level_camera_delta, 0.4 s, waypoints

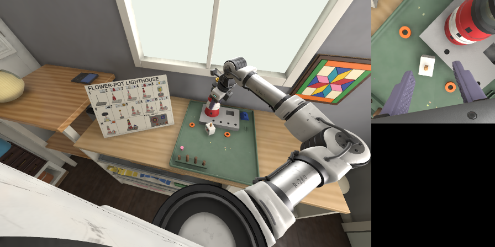R 149 486 522, -13 97 19, 71 -4 70, 54. Base. Camera 696, 0 78 63, 100 0 0

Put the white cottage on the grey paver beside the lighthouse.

R495621473509544509500
